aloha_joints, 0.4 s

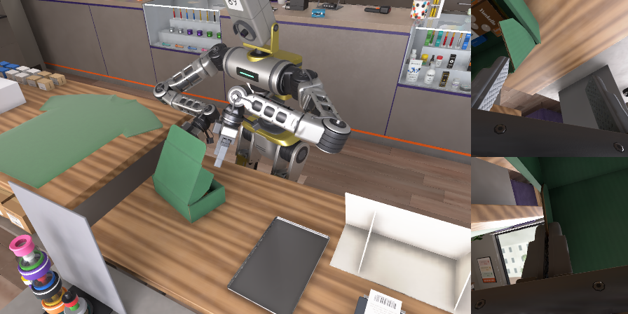R joints 56 36 -96 133 -11 -100 96, 417 -100 150, 90 -4 -44, 5 100 2, 2. L joints 81 56 -67 127 74 -91 26, 428 184 266, 42 -9 -90, 61 76 21, 84. Torso joints 442. Base. Camera 965 883 892, -53 -61 -58, -73 68 -4
[1.413, 0.979, -1.165, 2.219, 1.291, -1.592, 0.457, 0.76, 0.983, 0.621, -1.684, 2.321, -0.199, -1.751, 1.681, 0.02, 0.442, 0.000, 0.000, 0.000]

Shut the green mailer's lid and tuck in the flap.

[1.520, 0.872, -1.168, 2.055, 1.442, -1.713, -0.004, 0.76, 0.913, 0.629, -1.912, 2.214, -0.624, -1.725, 1.792, 0.00, 0.442, 0.000, 0.000, 0.000]
